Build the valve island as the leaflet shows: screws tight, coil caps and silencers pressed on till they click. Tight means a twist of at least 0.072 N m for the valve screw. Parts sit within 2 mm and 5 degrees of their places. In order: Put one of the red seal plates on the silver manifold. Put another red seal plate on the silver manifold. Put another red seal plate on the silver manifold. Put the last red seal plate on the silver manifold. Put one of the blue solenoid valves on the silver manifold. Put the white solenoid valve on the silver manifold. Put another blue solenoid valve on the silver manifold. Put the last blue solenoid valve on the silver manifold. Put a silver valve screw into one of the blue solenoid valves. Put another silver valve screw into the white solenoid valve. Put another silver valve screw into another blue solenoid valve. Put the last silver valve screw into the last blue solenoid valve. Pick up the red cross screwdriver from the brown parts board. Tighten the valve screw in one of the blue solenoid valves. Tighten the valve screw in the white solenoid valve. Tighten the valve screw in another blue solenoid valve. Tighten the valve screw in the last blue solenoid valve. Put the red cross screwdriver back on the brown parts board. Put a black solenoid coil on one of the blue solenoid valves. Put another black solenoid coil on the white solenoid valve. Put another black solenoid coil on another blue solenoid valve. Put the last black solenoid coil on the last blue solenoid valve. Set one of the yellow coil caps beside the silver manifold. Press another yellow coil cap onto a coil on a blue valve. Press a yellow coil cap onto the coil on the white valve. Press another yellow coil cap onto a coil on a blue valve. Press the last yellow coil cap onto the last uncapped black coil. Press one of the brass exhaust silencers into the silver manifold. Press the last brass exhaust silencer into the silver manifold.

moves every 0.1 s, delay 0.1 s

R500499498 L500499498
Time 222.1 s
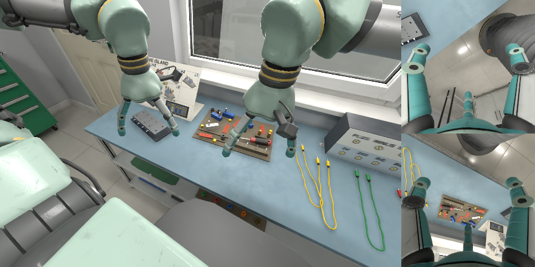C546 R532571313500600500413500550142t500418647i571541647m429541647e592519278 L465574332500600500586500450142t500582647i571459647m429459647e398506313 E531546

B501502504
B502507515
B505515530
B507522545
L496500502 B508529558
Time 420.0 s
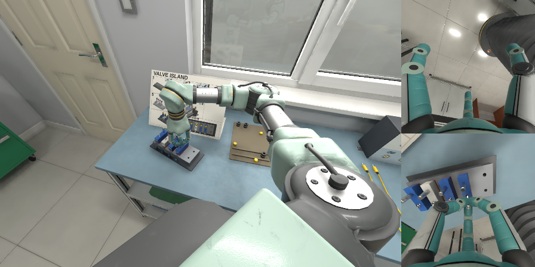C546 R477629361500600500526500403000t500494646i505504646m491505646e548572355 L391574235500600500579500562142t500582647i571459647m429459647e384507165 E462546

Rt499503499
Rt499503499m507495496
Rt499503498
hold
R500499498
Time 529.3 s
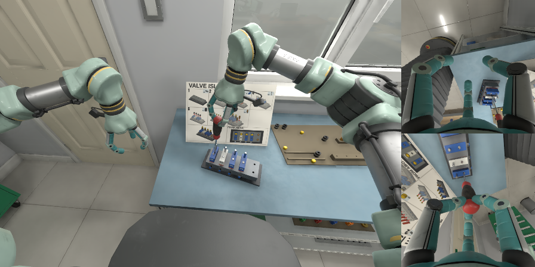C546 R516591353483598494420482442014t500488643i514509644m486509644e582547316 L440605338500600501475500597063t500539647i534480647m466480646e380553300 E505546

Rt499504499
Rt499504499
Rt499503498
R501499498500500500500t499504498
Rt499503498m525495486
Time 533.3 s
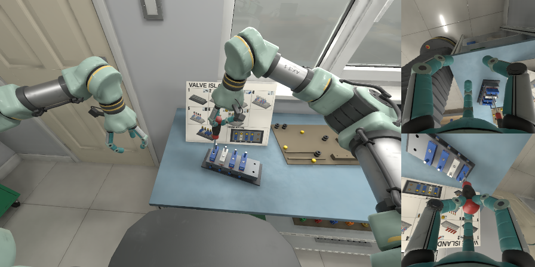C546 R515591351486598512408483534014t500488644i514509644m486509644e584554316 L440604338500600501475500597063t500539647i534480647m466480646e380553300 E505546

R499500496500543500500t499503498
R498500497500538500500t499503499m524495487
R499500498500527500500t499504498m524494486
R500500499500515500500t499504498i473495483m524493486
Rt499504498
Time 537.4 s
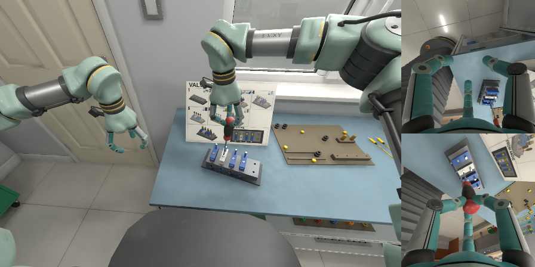C546 R522588348519598500592482534014t500488643i514509644m485509644e572522313 L440604337500600501475500597063t500539647i534480647m466480646e381553300 E505546

R503498494499434500500
R504498494499434500500
R505499495500434500500
R506499496500441500500
R505499497500453500500
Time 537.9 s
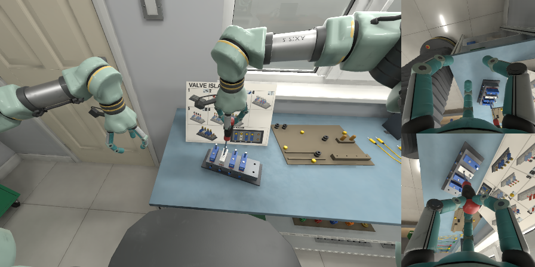C546 R523588346509598516516483597014t500488643i514509644m485509644e581520310 L440604338500600501475500597063t500539647i534480647m466480646e380553300 E505546

R503498498500470500500
hold
hold
hold
R501499499500500500500
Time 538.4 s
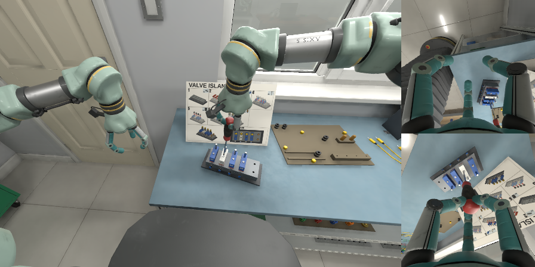C546 R524588346503598518481483597014t500488643i514509644m485509644e586520308 L440604338500600501475500597063t500539647i534480647m466480646e380553300 E505546

Rm525495487
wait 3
R501500499
R502502499500500501500
R502505499
R501504498500507501500
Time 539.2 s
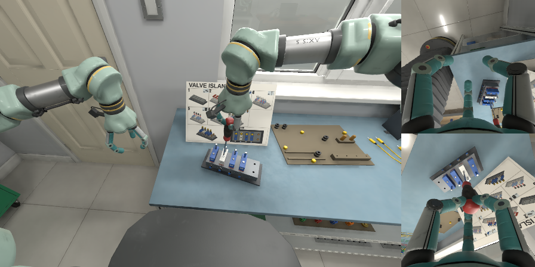C546 R524589346503598518481483597014t500488643i514509645m485509644e586520308 L440604338500600501475500597063t500539647i534480647m466480646e380553300 E505546

R499502499501518500500
R498500499500535500500
R497500500500552500500
R496500501500564500500
R497500502500568500500
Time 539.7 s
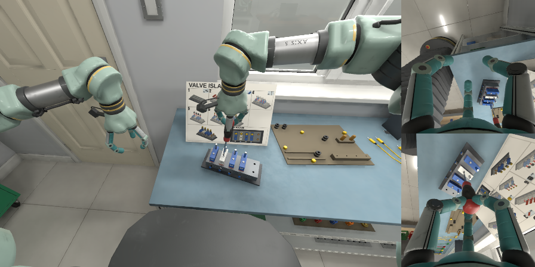C546 R523590347511598515528482594014t500488643i514509644m485509644e582521310 L440604338500600501475499597063t500539647i534480647m466480646e380553300 E505546

R498500503500569500500e477513511
R500500504500570500500
R500500504500570500500
R502500504500570501500
R502500503500569501500t500503499m525496487
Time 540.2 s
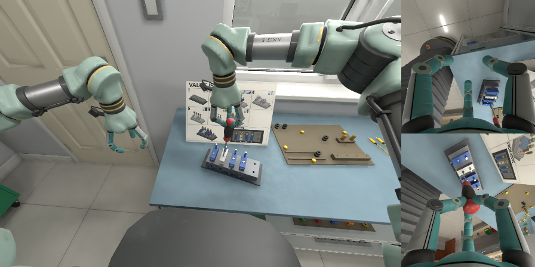C546 R522590348519598497597482518014t500488643i514509645m485509644e573524314 L440604338500600501475500597063t500539647i534480647m466480646e381553300 E505546

R504500503500569500500
R505500503500569500500
R506500502501570500500
R507500501501570500500m524496487
R507500500501570500500i474494484e522526500
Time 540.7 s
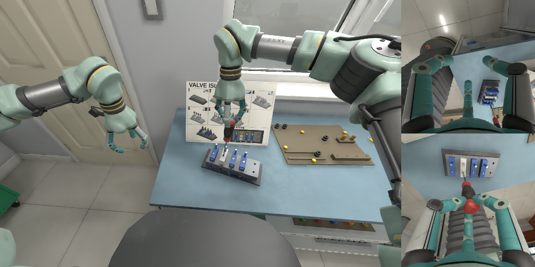C546 R523590349506598483560482422014t500488643i514509645m486509644e574531315 L440604338500600501475500597063t500539647i534480647m466480646e381553300 E505546

R507501499500570501500t500502499m524496488
R506501497500570501500
R506500496500569500500
R505501495500567499500
R504500495500566500500m523496488
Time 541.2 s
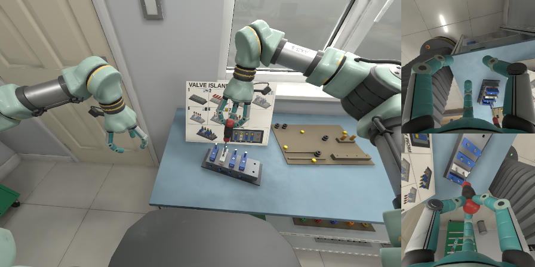C546 R525590349488598487459483411014t500488644i514509645m486509644e586542314 L440604338500600501475500597063t500539647i534480647m466480646e380553300 E505546

R503500494500566500500
R503500494500567500500e513525496 Le503501502
R502501494500568500500
R500501494500565500500
R499500494500558500500
